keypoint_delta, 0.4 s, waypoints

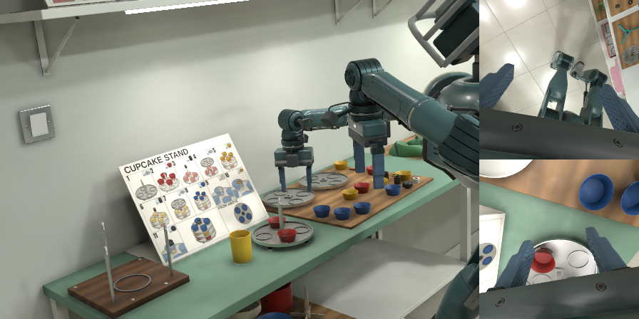R 114 577 1773, 0 100 0, 97 0 -23, 67. L 231 387 1231, 0 100 0, -12 0 99, 110. Base. Camera 689, -3 26 97, 99 10 0

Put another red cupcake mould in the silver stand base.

R608506598500501508504500492 L500500500 B500500500
